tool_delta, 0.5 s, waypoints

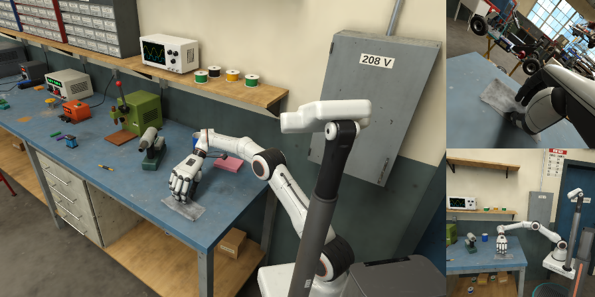R -143 891 1003, -15 96 -24, -50 -28 -82, 28, tips 21 42 176, 30 92 178, 6 91 177, -17 88 172, -39 92 155. Camera 1824, 1 53 85, 100 -2 0

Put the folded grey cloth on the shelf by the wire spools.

R506479470505500510504t500498500i500502501m500502501r499505501l500505500
